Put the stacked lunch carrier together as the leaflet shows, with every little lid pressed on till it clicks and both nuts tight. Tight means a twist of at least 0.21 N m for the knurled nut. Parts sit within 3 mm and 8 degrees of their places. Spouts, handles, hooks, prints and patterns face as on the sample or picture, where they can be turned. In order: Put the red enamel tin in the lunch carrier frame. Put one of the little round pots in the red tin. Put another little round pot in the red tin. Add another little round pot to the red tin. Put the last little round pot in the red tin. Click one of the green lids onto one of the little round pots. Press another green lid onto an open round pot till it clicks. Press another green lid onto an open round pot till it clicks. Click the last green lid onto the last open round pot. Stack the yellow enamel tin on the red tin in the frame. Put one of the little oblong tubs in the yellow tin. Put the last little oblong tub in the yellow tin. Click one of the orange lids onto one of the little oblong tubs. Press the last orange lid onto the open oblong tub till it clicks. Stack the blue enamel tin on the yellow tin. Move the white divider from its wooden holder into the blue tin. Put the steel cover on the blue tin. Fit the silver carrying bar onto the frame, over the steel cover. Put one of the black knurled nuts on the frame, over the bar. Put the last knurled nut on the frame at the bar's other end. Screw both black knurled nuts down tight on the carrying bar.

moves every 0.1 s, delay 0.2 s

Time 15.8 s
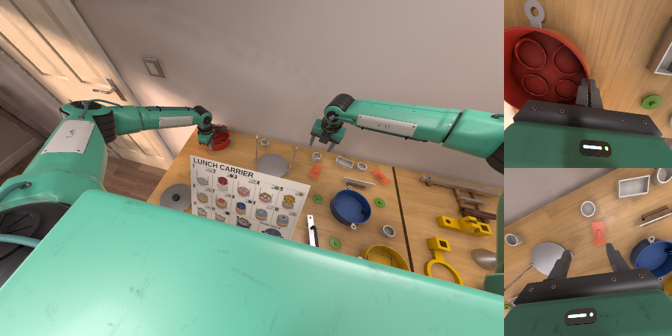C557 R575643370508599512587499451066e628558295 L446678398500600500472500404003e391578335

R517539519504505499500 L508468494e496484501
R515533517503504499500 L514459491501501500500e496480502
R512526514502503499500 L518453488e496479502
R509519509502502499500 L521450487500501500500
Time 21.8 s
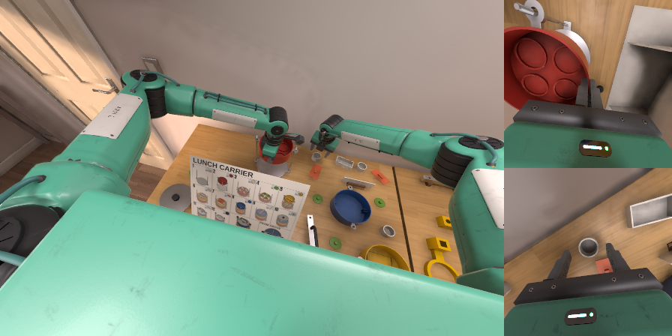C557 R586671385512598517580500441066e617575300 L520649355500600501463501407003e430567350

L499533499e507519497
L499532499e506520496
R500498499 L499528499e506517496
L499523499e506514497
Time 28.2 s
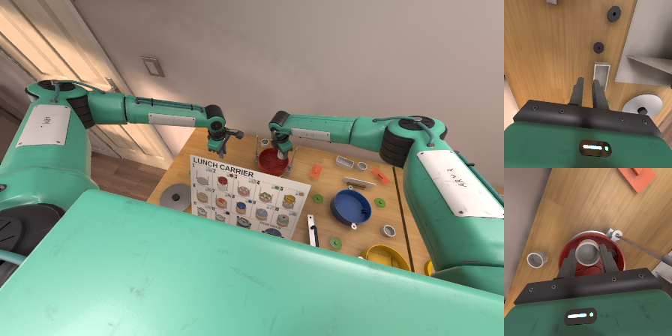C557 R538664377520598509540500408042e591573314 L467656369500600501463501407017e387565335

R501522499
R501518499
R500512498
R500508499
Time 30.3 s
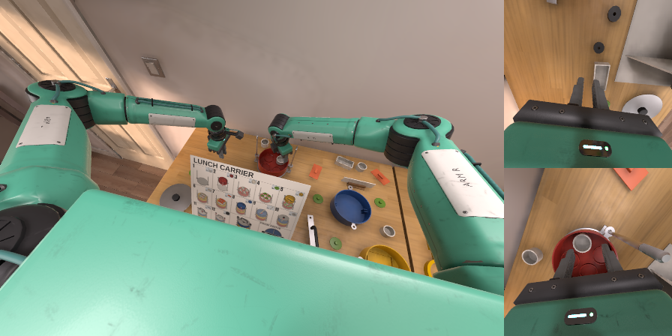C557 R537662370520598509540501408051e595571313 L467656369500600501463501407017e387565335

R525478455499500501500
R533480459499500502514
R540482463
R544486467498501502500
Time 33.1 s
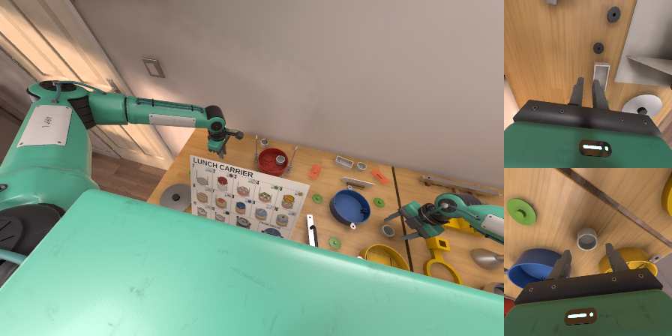C557 R639671289481598492540501408065e661560220 L466656369500600501463501407017e387565336

R499503499
R499509499
R499514499e500501513
R499517499
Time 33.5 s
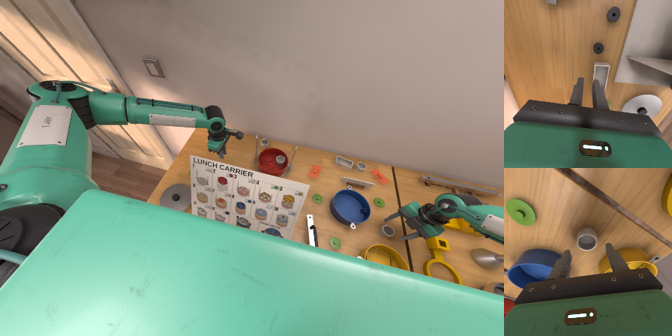C557 R639672289481598492540501408065e661560221 L466656369500600501463501407017e387565336

R499516500
R498513499
R499508499
hold
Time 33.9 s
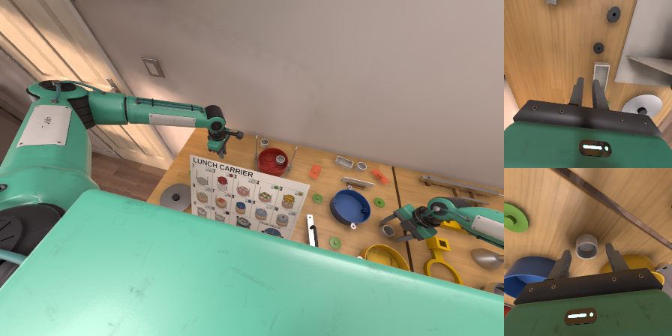C557 R639679289481598492540500408065e661562225 L466656369500600501463501407017e387565336

R499500499
R499499499500500500460
R499499500500500500460
R499499500500500500460
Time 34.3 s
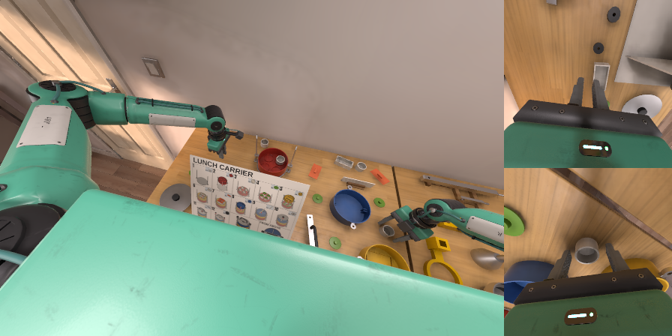C557 R639681289481598492540501408065e661562227 L466656369500600501463501407017e386565336

R499499499500500500490
R499498499500500499490
R499492499500500499490
R498484500
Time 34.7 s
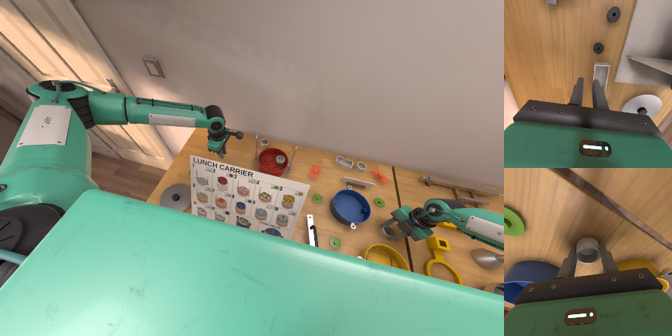C557 R639681289481598492540500408043e661563227 L466656369500600501463501407017e387565336

R491478500
R483475501
R471473502
R461470504
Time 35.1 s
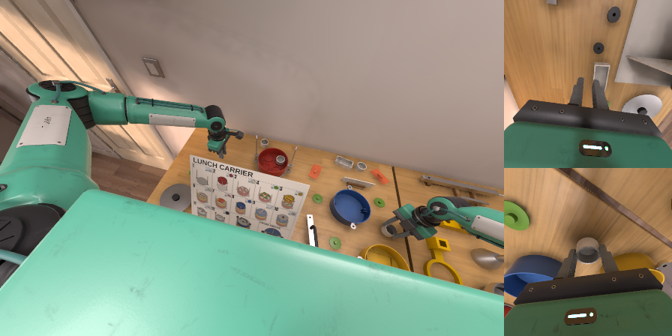C557 R638676289482598492540500408043e661561224 L466656369500600501463501407017e386565336

R457469505
R456470505
R455471506e500495515
R454472508e500492522
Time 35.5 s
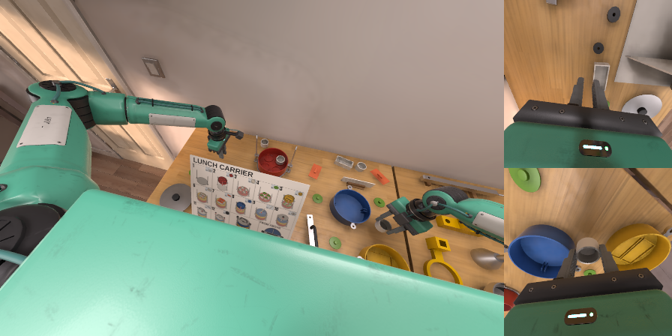C557 R623663291482598492540500408043e661559222 L466656369500600501463501407017e387565336

R454476511
R453480514
R453485518
R453488521
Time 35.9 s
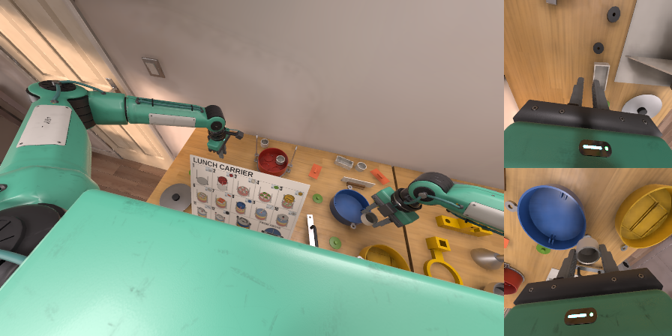C557 R604652295482598492540500408043e661556231 L466656369500600501463501407017e387565336

R453493524e486501554
R454496525e482499556
R454498527
R455498527
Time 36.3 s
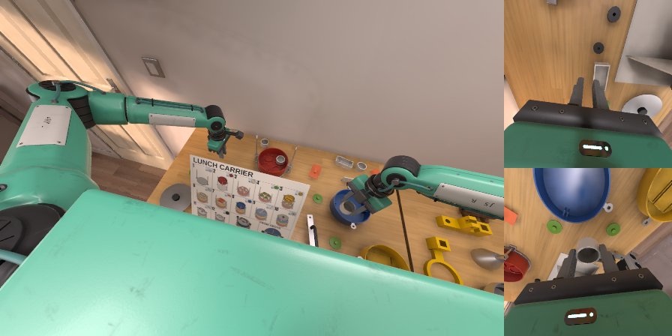C557 R584647304482598492540500408043e657557250 L466656369500600501463501407017e387565336

R455499527
R455500527
R456500529e468504545
R457501530e466504542
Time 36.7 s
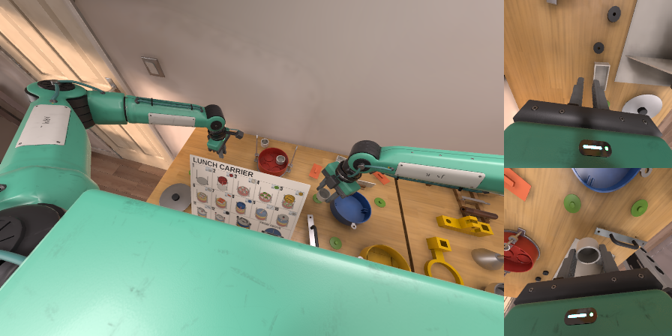C557 R564646316482598492540500408043e646557273 L467655369500600501463501407017e387565336

R458503531e464506539
R461507532e462509536
R464510535
R466512537
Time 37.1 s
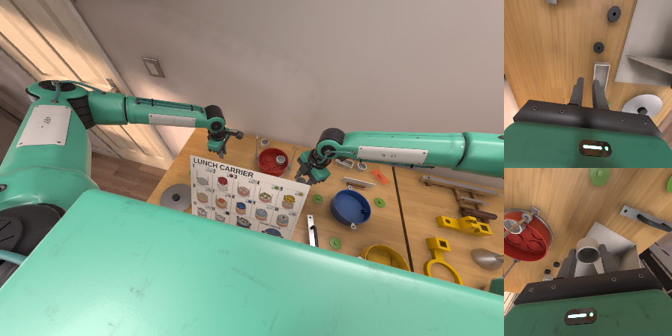C557 R546648330481598492540500408043e632560292 L467656369500600501463501407017e387565336

R469515538
R472517538
R475518538
R478519536
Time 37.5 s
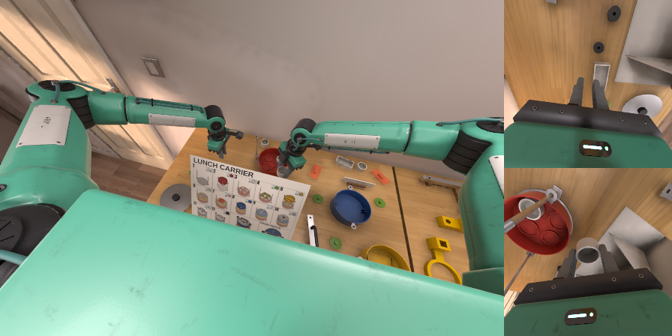C557 R530653346481598491540500408043e615566304 L467656369500600501463501407017e387565335

R482516532
R486513526
R490509518
R494505510
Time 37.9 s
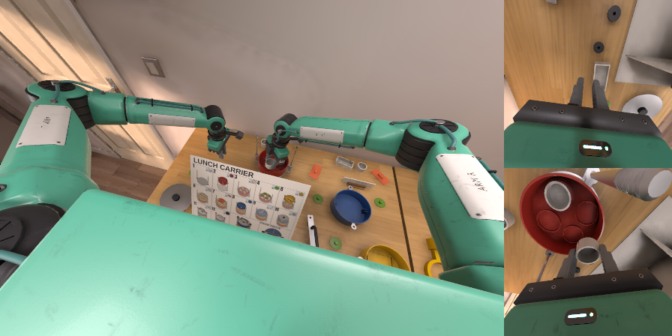C557 R520661362481598491540499408043e598573311 L467656369500600501463501407017e387565335

R498501504
R500500500
hold
hold
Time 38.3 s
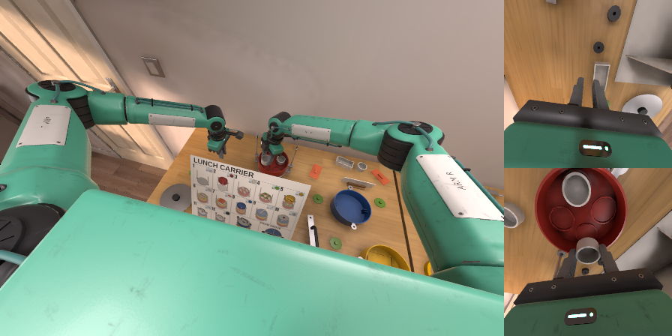C557 R517664367481598492540500408043e592576313 L467656369500600501463501407017e387565335

R501506499
R501514499
R501520499
R501521499
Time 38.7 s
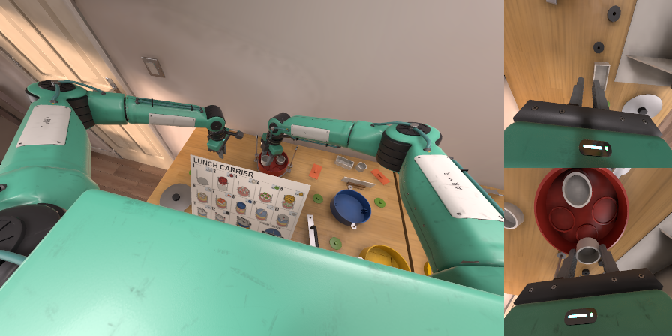C557 R517666368481598492540500408043e591577313 L467656369500600501463501407017e387565335

R500518498
R500512498
R501509499
R501507499
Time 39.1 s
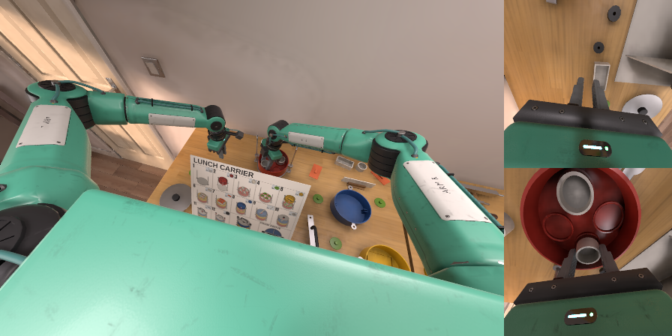C557 R516674368481598492540500408043e589582312 L467656369500600501463501407017e387565335

R501503499
R501500499
hold
hold
R501500499500500500510
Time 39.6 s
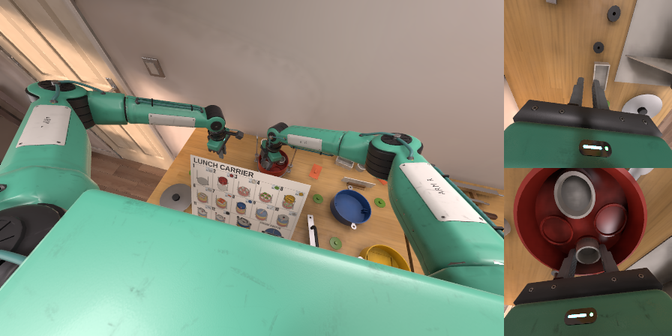C557 R517677368481598492540500408043e588584312 L467656369500600501463501407017e387565336

R501500499500500500508
hold
hold
R501494498
R501487498
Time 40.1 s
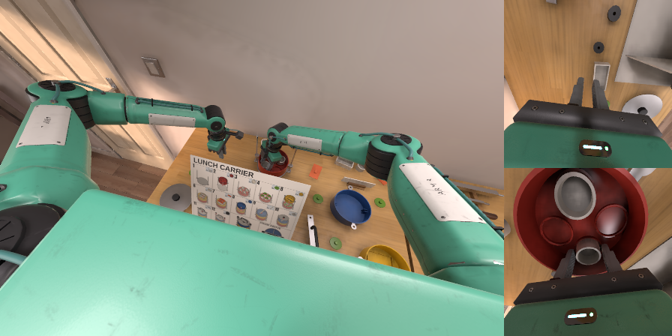C557 R517677368481598492540500408051e588585312 L467656369500600501463501407017e387565335

R502478500
R504470502500500499500
R514470508501501498500
R528478517502502495500
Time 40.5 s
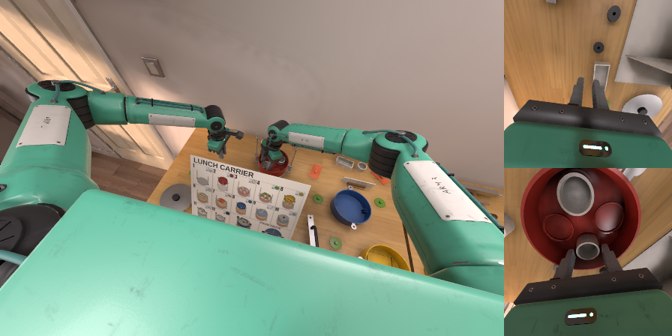C557 R517672368481598492540500408051e589582312 L467656369500600501463501407017e387565335

R540486525503503493500e504485502
R545490527503503493500
R549492524503503493500
R552496516503504492500
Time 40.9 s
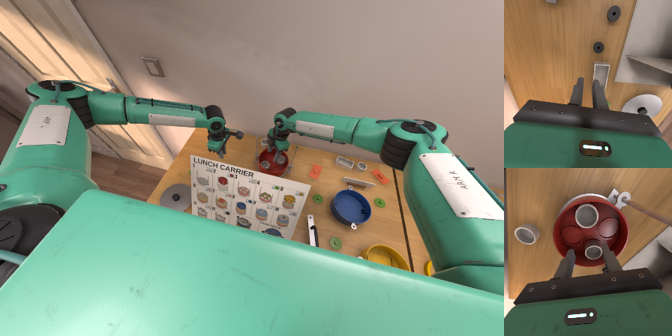C557 R528663375488599495537500407051e593574313 L467656369500600501463501407017e387565335

R555498508503504492500
R556501500502503492500
R556503493502503492500
R556504490502503492500
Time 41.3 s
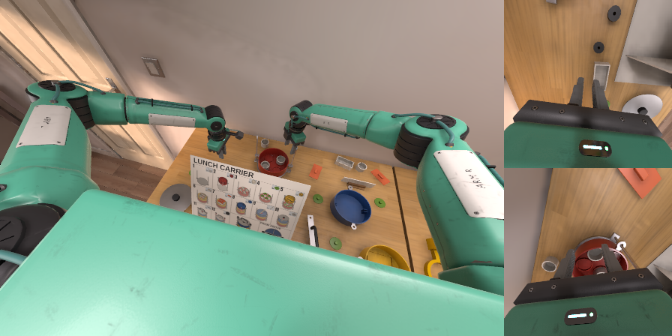C557 R549661383499600500532500405051e599570312 L467656369500600501463501407017e387565335

R556505489502503493500
R555505489502503493500
R555505489502503493500e520495489
R555505489502503492500
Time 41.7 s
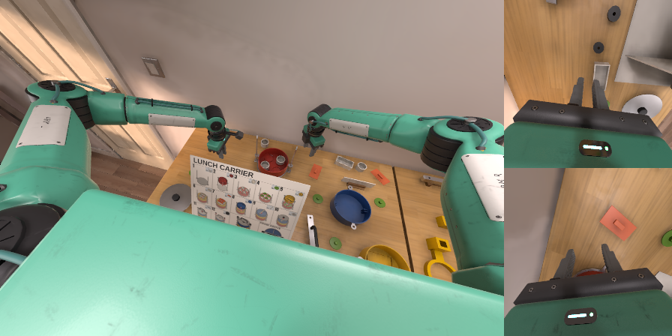C557 R573663380510599502528499404051e611568306 L467656369500600501463501407017e387565335

R555505489502503492500
R554504489502503493500
R554504489502503493500
R555505489502503493500
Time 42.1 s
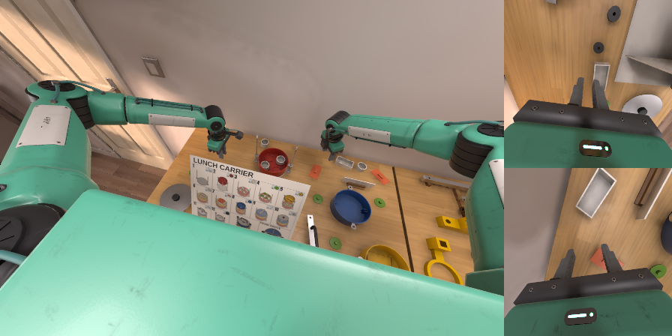C557 R597666376521598504524499403051e621565300 L466656369500600501463501407017e387565335

R554505489502503493500
R552504490502503493500
R547504491502503493500
R540503492501502494500
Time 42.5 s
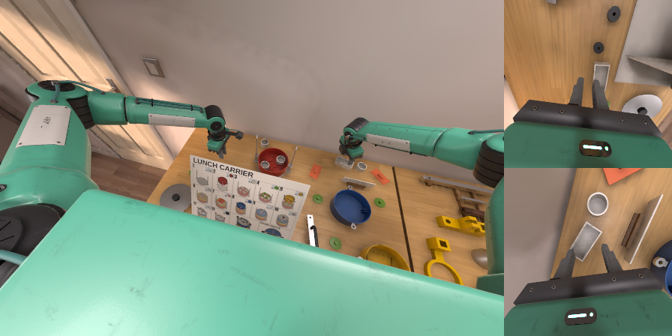C557 R620668372531595506519500402051e629565294 L466656369500600501463501407017e386565335

R530502493501502496515
R521500495501501497500e501500499
R511500497
hold
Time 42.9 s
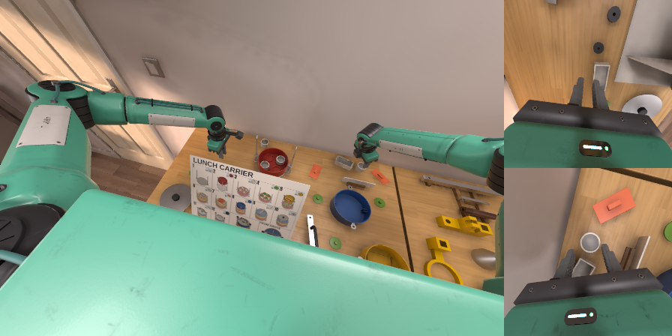C557 R638670369539592507516500401052e633566289 L466656369500600501463501407017e386565335

R500499498
hold
hold
R500499499
hold
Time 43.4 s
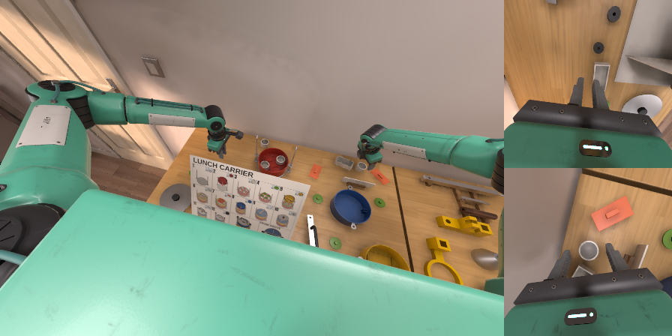C557 R641670368540591507516501401066e633565289 L466656369500600501463501407017e386565335

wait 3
R499499499
hold
R499499499
hold
hold
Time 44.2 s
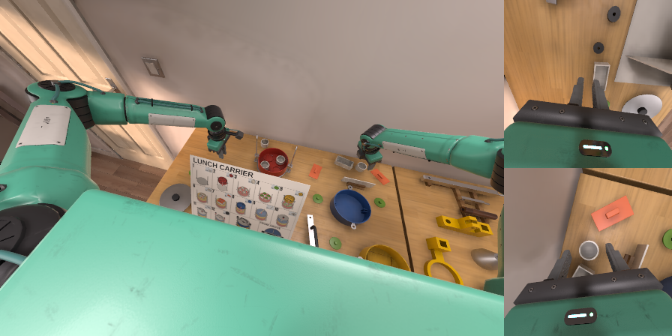C557 R640670368540591507516501401066e633565289 L466656369500600501463501407017e386565335

hold
R500505499
R501512499
R501516499
R501518499
R500515499
